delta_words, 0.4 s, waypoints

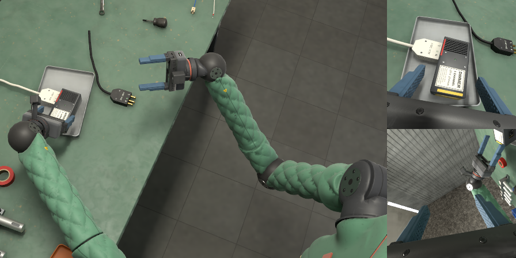R -37 1136 762, -97 -9 -24, 1 93 -37, 81. L -306 1316 715, 20 67 72, 96 1 -27, 91. Camera 1389, 8 88 46, 100 -9 0

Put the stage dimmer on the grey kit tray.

R right 0 L left 8 up 61 near 31 open 4
